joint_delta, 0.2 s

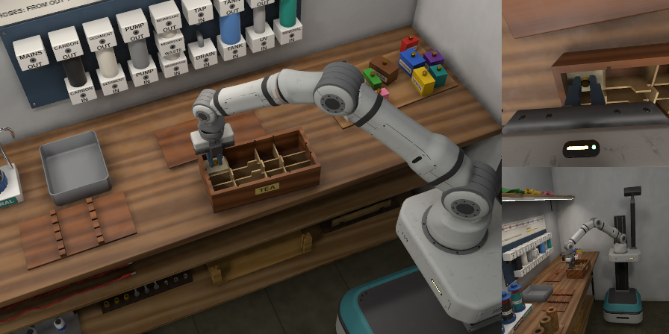R joints 42 52 71 0 57 51, 555 -448 79, 0 0 -100, -100 6 0, 14. Torso joints 442. Base. Camera 822 656 1463, -20 -59 -78, -93 36 -3

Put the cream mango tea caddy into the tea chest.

R500500500500500500511
